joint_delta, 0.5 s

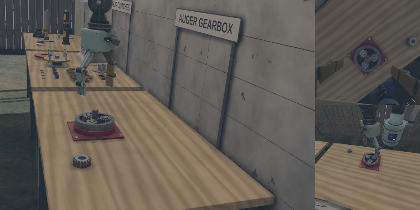R joints 19 30 115 0 35 27, 662 -213 173, 0 0 -100, -72 -70 0, 176. Torso joints 105. Camera 393 -1559 546, 35 89 -29, 93 -34 10

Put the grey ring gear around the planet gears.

done
